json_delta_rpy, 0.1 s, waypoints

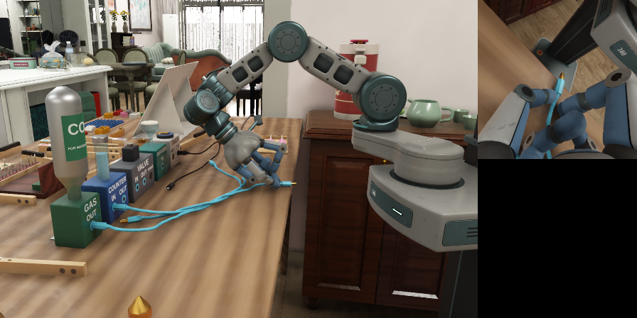R 378 -149 18, -69 16 -71, 24 97 -2, 9, tips 0 -15 158, 21 0 125, 0 14 157, 23 0 99. Base. Camera 616 820 380, -14 -95 -29, -99 15 0

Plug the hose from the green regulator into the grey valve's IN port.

{"arm": {"position": {"x": 9.4, "y": 33.5, "z": 0.5}, "rotation": {"roll": 0.1, "pitch": -0.5, "yaw": -18.0}, "thumb": {"thumb_x": 0.0, "thumb_y": 0.5, "thumb_z": -0.3}, "index": {"index_x": 0.2, "index_y": 0.0, "index_z": 0.3}, "middle": {"middle_x": 0.0, "middle_y": -0.3, "middle_z": -0.2}, "ring": {"ring_x": 0.3, "ring_y": 0.0, "ring_z": -0.7}}, "base": {"forward": 0.2, "left": 0.0, "turn_left": -0.1}}
